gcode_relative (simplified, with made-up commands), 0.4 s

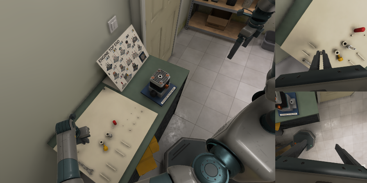R 353 -400 328, 0 0 -100, 0 -100 0, 128. L 566 569 73, 1 0 -100, -35 -94 -1, 12. Base. Camera 168 412 988, 44 -27 -86, -62 -78 -6

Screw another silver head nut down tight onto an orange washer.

T2 G91 G1 X-0.8 Y-87.3 Z36.9 A0.0 B0.2 C13.2 S0.0
